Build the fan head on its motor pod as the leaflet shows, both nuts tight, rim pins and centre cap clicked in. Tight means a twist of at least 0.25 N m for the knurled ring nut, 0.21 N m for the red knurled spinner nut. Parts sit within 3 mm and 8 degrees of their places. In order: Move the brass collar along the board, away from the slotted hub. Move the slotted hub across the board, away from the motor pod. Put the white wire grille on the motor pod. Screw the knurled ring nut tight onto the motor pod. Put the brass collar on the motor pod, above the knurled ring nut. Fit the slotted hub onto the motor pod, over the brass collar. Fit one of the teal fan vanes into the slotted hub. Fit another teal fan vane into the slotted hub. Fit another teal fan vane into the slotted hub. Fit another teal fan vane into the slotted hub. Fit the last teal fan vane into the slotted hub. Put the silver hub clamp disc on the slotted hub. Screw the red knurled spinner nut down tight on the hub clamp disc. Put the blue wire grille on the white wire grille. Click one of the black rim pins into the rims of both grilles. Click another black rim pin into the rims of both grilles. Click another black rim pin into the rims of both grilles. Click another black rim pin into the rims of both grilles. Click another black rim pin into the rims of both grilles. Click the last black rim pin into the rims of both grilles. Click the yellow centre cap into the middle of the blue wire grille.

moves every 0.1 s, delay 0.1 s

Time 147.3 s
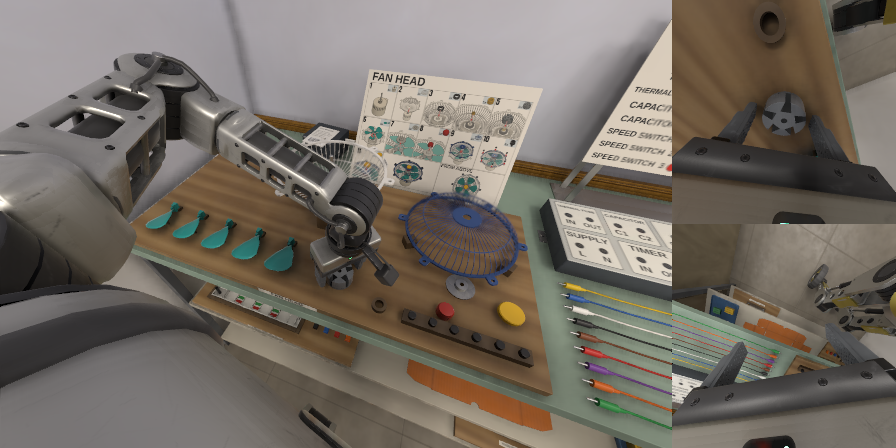C547 R600558217500600500404500471110e597521147 L502611321492599515412500452074e444532337 E532547

L500500500500500500460
L500500500500500500460
L500500500500500500490
L500500500500500500490
L500500500500500500490
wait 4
L501487498
L502472496
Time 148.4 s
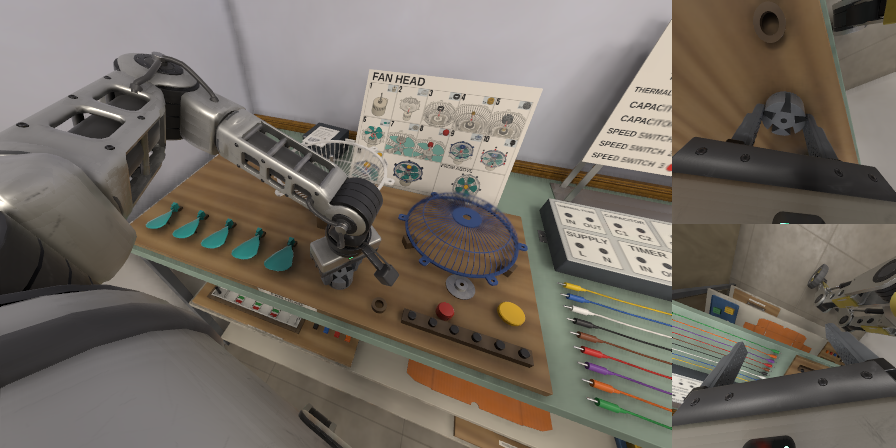C547 R600558217500600500404500471110e597521147 L502611321492599515412500452054e444532337 E532547

L503462494
L504457493
L504455494
L504456494500500500500e501476497
L503456498500501500500e497475496
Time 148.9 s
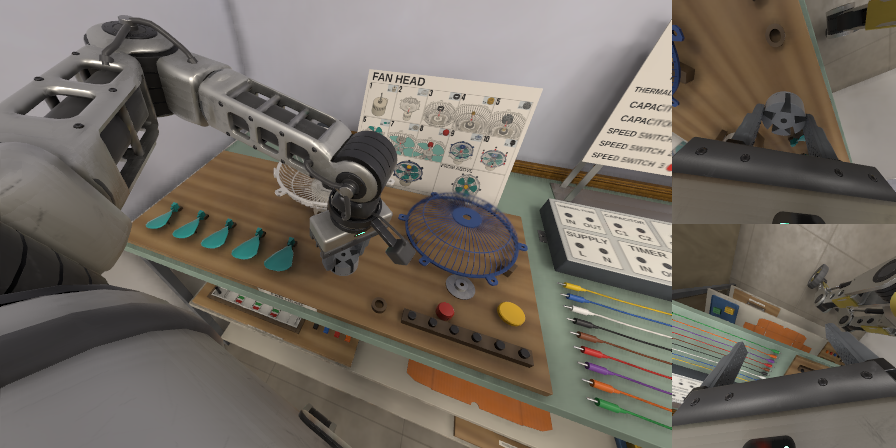C547 R600558217500600500404500471110e597521147 L504592318492599515412500452054e443523336 E532547

L502456505500504500500
L499460521500508500500
L497467536499512500500
L494478550499516500500
L493487558500519500500
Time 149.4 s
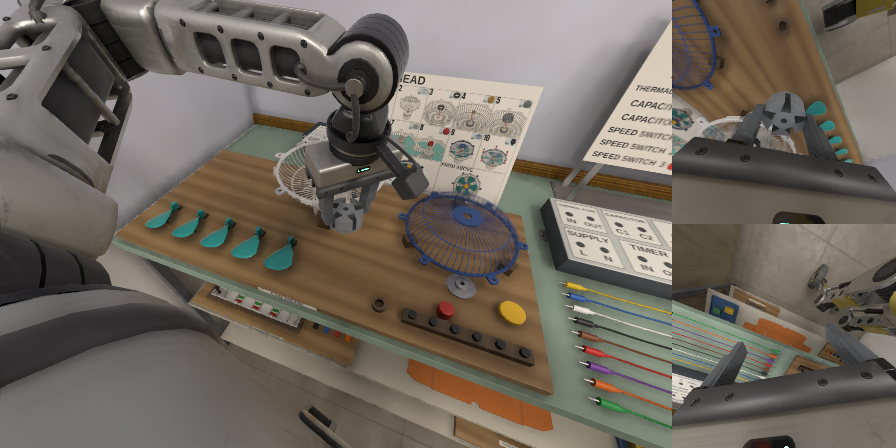C547 R600557217500600500404500471110e597521148 L504569325494599515407500462054e437513334 E532547

L491492562501520500500
L491493563501520500500e489503497
L492494563501520500500e496501499
L493496558502519500500
L494507542502513500500
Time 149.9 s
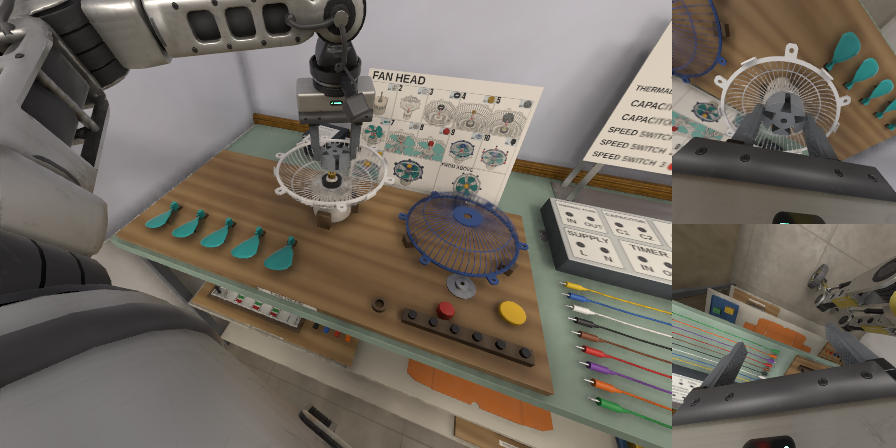C547 R600557217500600500404500471110e597521148 L500564357500599515400501497054e430515332 E532547

L497515524502508501500
L499513510
hold
hold
hold
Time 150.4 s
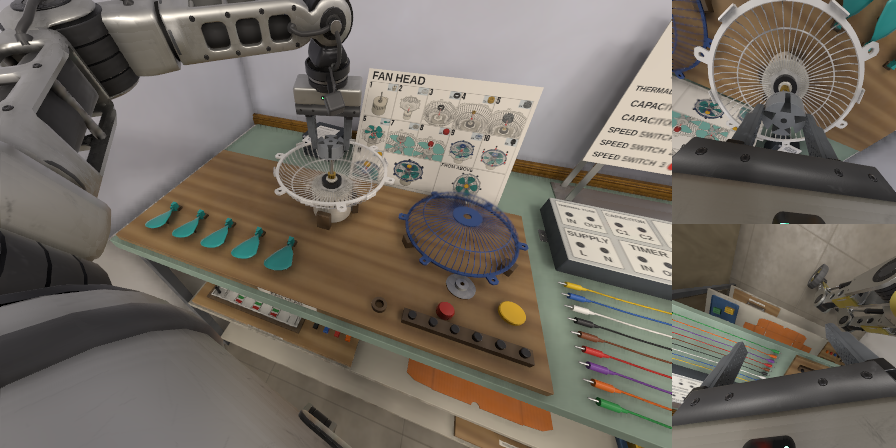C547 R600558217500600500404500471110e597521148 L498568370502599517401500511054e431518333 E532547

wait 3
L501503499
L502507499499501500500
L501512500
L500517500
L501522500
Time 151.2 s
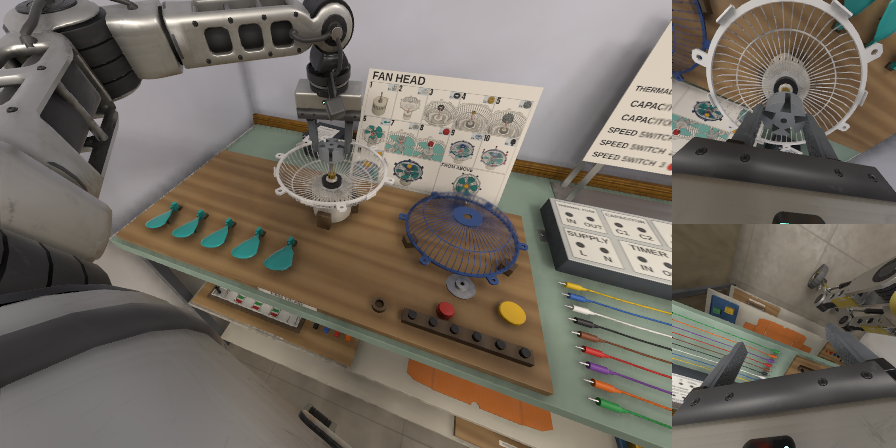C547 R600557217500600500404500471110e597521148 L499570370502599516401500511054e431519333 E532547

L501523499
L501519499
L501512500
L501506500
hold
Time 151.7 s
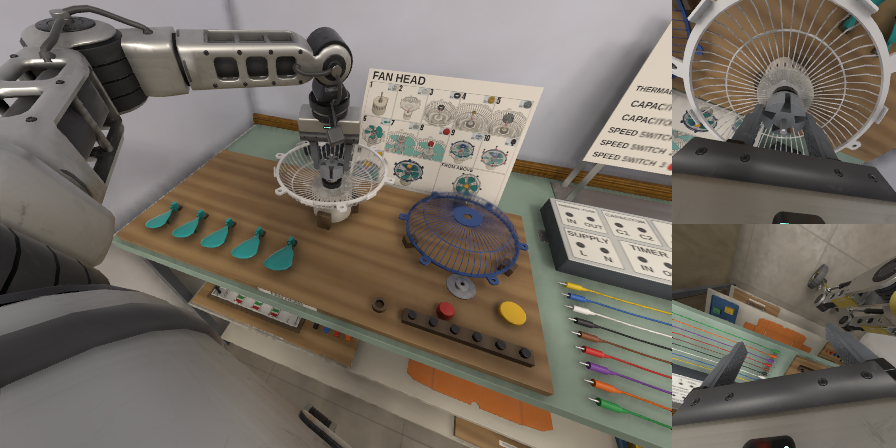C547 R600557217500600500404500471110e597521148 L499581369502599516401500511054e431522333 E532547

hold
hold
L501501499500500499510
L501501499500500499507
L500501500
hold
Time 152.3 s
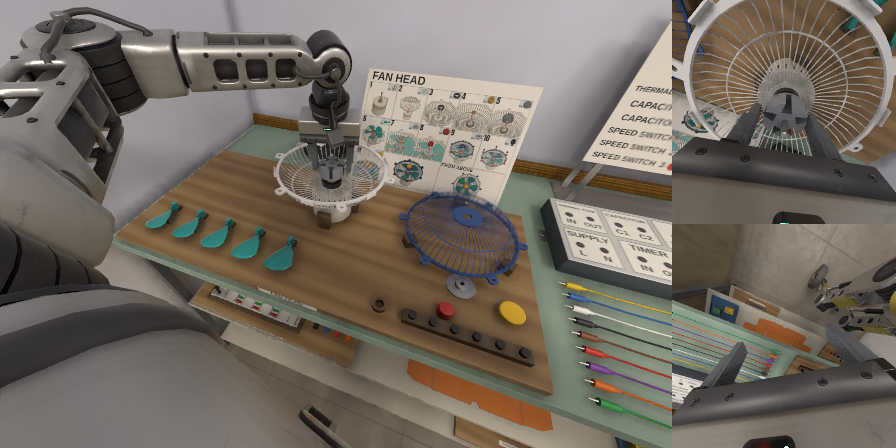C547 R600558217500600500404500471110e597521148 L499581369502599517401500512061e431523333 E532547

L499493499
L499481497500499500500
L498470493500494499500
L495465489501486498500
L493471487501478496500e489489494
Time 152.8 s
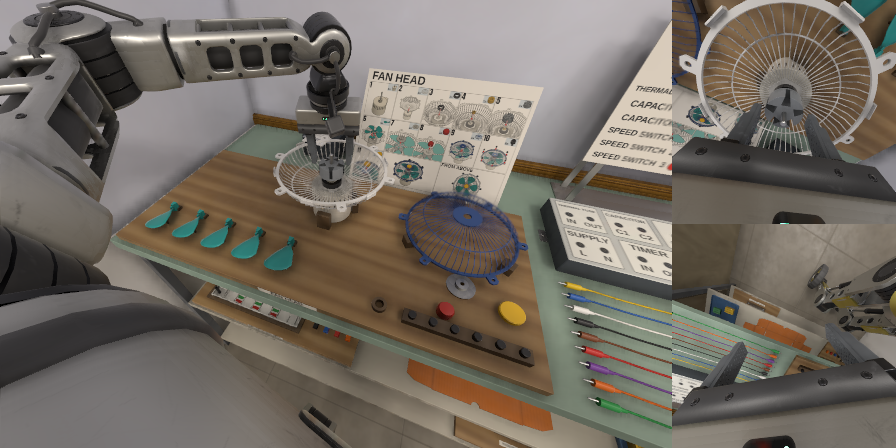C547 R600557217500600500404500471110e597521148 L498574368502599517400501508061e430520333 E532547

L491484486500472494500e486493493
L490496487500469493469e485498493
L490502488500468493500
L491504488500468492500
L491505488500468492500
